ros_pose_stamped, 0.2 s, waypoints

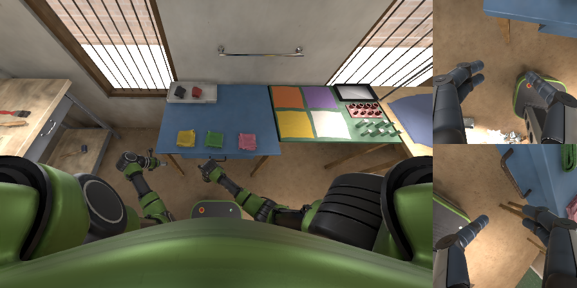R 371 11 771, 46 -27 -84, 69 -49 54, 52, tips 0 -35 145, 12 34 146, -12 35 147. L 383 364 852, 25 10 -96, 6 -99 -9, 65, tips 0 42 145, 12 -40 146, -12 -40 146. Base. Head 0 63. Camera 95 1 1705, 45 0 -89, 0 -100 0
right_pose: {position: {x: 0.3706, y: 0.0107, z: 0.7709}, orientation: {x: 0.851, y: 0.444, z: 0.148, w: 0.238}}
right_gripper: {position: 0.0523}
right_thumb: {thumb_x: 0.0000, thumb_y: -0.0345, thumb_z: 0.1455}
right_index: {index_x: 0.0115, index_y: 0.0345, index_z: 0.1463}
right_middle: {middle_x: -0.0115, middle_y: 0.0352, middle_z: 0.1465}
left_pose: {position: {x: 0.3831, y: 0.3636, z: 0.8524}, orientation: {x: -0.990, y: -0.023, z: -0.129, w: 0.046}}
left_gripper: {position: 0.0647}
left_thumb: {thumb_x: 0.0000, thumb_y: 0.0416, thumb_z: 0.1452}
left_index: {index_x: 0.0115, index_y: -0.0403, index_z: 0.1463}
left_middle: {middle_x: -0.0115, middle_y: -0.0402, middle_z: 0.1461}
base: {forward: 0.0000, left: 0.0000, turn_left: 0.000}
head: {pan: 0.001, tilt: 1.101}

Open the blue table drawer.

right_pose: {position: {x: 0.3813, y: 0.0035, z: 0.7559}, orientation: {x: 0.803, y: 0.497, z: 0.196, w: 0.264}}
right_gripper: {position: 0.0421}
right_thumb: {thumb_x: 0.0000, thumb_y: -0.0295, thumb_z: 0.1445}
right_index: {index_x: 0.0115, index_y: 0.0316, index_z: 0.1458}
right_middle: {middle_x: -0.0115, middle_y: 0.0318, middle_z: 0.1460}
left_pose: {position: {x: 0.3834, y: 0.3636, z: 0.8523}, orientation: {x: -0.990, y: -0.023, z: -0.129, w: 0.047}}
left_gripper: {position: 0.0650}
left_thumb: {thumb_x: 0.0000, thumb_y: 0.0413, thumb_z: 0.1452}
left_index: {index_x: 0.0115, index_y: -0.0405, index_z: 0.1464}
left_middle: {middle_x: -0.0115, middle_y: -0.0400, middle_z: 0.1462}
base: {forward: -0.0001, left: 0.0000, turn_left: 0.000}
head: {pan: 0.003, tilt: 1.100}
